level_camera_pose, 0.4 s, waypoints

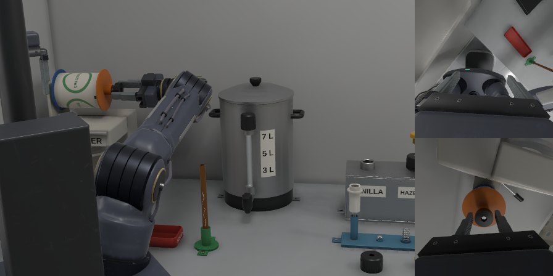R -272 417 1860, -98 -1 22, -21 33 -92, 50. L -409 297 1348, 0 100 0, 90 0 43, 110. Base. Camera 732, -1 29 96, 100 5 0
R432604715402499522479533408050 L398574587500600500590500543110 B500500500

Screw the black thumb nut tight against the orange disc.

R432604715402500522493595468050
